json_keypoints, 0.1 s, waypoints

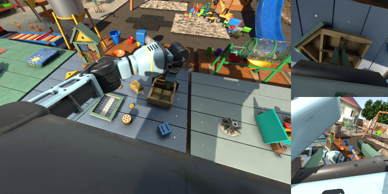R 374 -91 553, 60 80 -7, 74 -52 42, 110. L 590 -14 85, 1 -1 -100, -100 6 -1, 8. Base. Head 15 56. Camera 185 19 531, 54 15 -83, 26 -97 0
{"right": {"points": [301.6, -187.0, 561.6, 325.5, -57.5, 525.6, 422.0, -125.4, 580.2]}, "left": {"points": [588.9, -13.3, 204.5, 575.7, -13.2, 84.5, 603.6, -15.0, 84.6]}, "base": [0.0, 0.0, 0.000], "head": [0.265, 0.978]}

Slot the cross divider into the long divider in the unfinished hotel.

{"right": {"points": [301.7, -187.0, 561.4, 325.7, -57.5, 525.5, 422.1, -125.5, 580.1]}, "left": {"points": [590.0, -14.0, 174.2, 579.7, -13.6, 54.3, 599.7, -14.7, 54.2]}, "base": [0.4, -0.4, 0.000], "head": [0.267, 0.965]}
